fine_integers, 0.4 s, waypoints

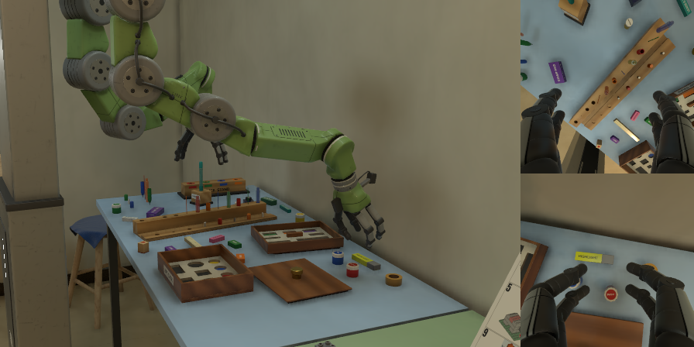R 632 -253 98, 42 6 -91, 13 -99 0, 55, tips 18 -36 146, 18 36 147, -18 36 147, -18 -36 147. L 439 327 208, 0 0 -100, 68 -73 0, 126, tips 18 74 147, 18 -74 147, -18 -74 147, -18 74 147. Base. Camera -272 -1420 572, 46 86 -21, 89 -46 1
63236,-25301,9794,-30322,-1993,-6682,5548,1843,-3585,14641,1842,3563,14666,-1842,3560,14666,-1842,-3560,14665,43870,32692,20807,-29203,-11488,26,12610,1842,7400,14657,1842,-7406,14654,-1842,-7406,14654,-1842,7407,14654,0,0,0

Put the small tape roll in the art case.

63161,-25348,9922,-30319,-1985,-6726,5587,1843,-3542,14677,1842,3591,14669,-1842,3591,14669,-1842,-3591,14669,43727,32657,20885,-29210,-11490,-11,12610,1842,7401,14657,1842,-7409,14653,-1842,-7409,14653,-1842,7409,14653,3596,-3593,-821
